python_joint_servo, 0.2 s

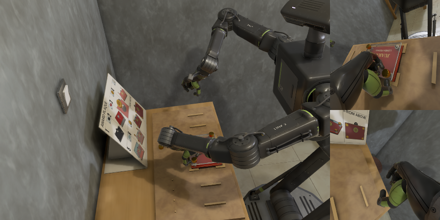R joints 113 55 -125 124 -121 88 -59, 442 -302 129, 0 0 -100, 64 -77 1, 21, tips 17 22 106, 17 72 108, 7 43 74, -10 41 65, -21 39 60. L joints 80 18 -94 58 -57 86 77, 488 72 50, -1 1 -100, 74 67 0, 17, tips 17 -24 107, 17 -69 108, 7 -43 74, -10 -40 66, -21 -39 60. Torso joints 418. Base. Camera 550 970 992, 2 -80 -59, -99 6 -11
right.servo_j([1.980, 0.964, -2.177, 2.168, -2.111, 1.540, -1.023])
right.gripper.move(0.021)
right.move_thumb(0.017, 0.022, 0.106)
right.move_index(0.017, 0.072, 0.108)
right.move_middle(0.007, 0.043, 0.074)
right.move_ring(-0.010, 0.041, 0.065)
right.move_little(-0.021, 0.039, 0.060)
left.servo_j([1.404, 0.318, -1.649, 1.007, -0.997, 1.507, 1.351])
left.gripper.move(0.017)
left.move_thumb(0.017, -0.024, 0.107)
left.move_index(0.017, -0.069, 0.108)
left.move_middle(0.007, -0.043, 0.074)
left.move_ring(-0.010, -0.040, 0.066)
left.move_little(-0.021, -0.039, 0.060)
torso.move(0.418)
base.move(0.000, 0.000, 0.000)

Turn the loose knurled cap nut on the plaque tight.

right.servo_j([1.980, 0.965, -2.178, 2.168, -2.111, 1.540, -1.023])
right.move_index(0.016, 0.072, 0.108)
right.move_middle(0.007, 0.044, 0.073)
right.move_ring(-0.010, 0.041, 0.066)
left.servo_j([1.395, 0.503, -1.651, 1.279, -1.027, 1.163, 1.784])
